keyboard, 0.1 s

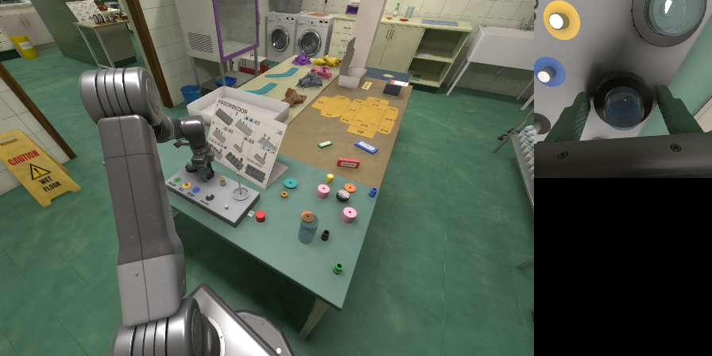R -257 630 657, 0 100 0, 6 0 100, 70. Base. Head -52 45. Camera 696, 0 71 70, 100 0 0

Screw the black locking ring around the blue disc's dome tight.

> d1 q12
